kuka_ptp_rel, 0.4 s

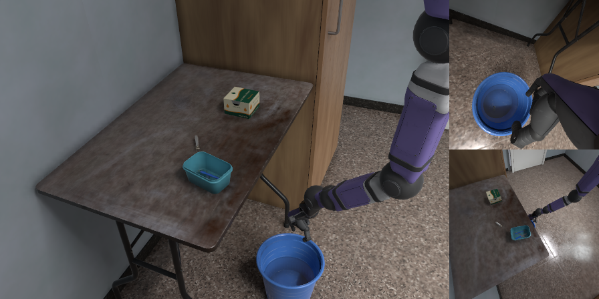R joints 21 -4 57 8 -32 13, 283 -125 418, -20 17 -96, 74 -62 -27, 35, tips 15 10 113, 15 84 114, 6 36 87, -8 31 79, -18 32 70. Torso joints 202. Camera 41 832 1554, 38 -70 -60, -90 -43 -6

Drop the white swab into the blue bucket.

PTP_REL {A1 -0.43, A2 -4.26, A3 12.44, A4 1.13, A5 -8.11, A6 -1.25}
